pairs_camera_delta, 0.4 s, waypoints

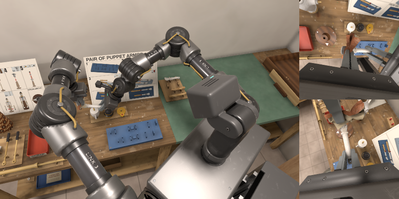R -238 37 999, -62 49 61, -9 -82 56, 14. L -319 15 950, 9 54 84, 99 -12 -3, 2. Base. Camera 1047, 5 -60 -80

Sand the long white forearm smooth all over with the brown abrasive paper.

R: position x=+0 y=-1 z=+0 rotation rx=-0.7 ry=-0.2 rz=+0.5 grip=-14 | L: position x=-2 y=-4 z=+5 rotation rx=+0.0 ry=-0.1 rz=+0.0 grip=-2 | base forward=+0 left=+0 turn_left=+0.0
